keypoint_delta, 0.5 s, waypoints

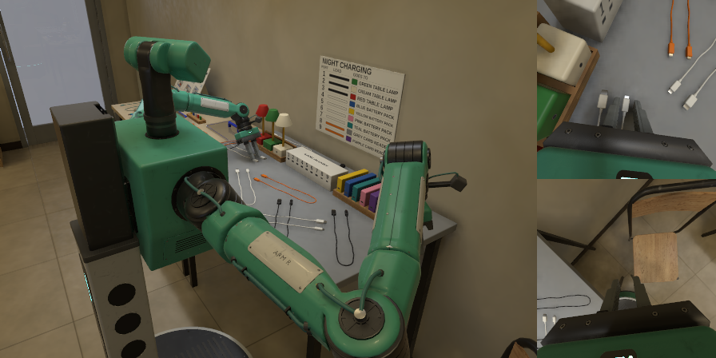R 323 506 691, 25 97 0, -2 0 -100, 25. L -56 697 1611, 35 87 -36, -71 -1 -71, 24. Base. Camera 723, 0 45 89, 100 -1 0

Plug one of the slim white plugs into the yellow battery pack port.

R500500499 L499517499502501501502500501 B500500500
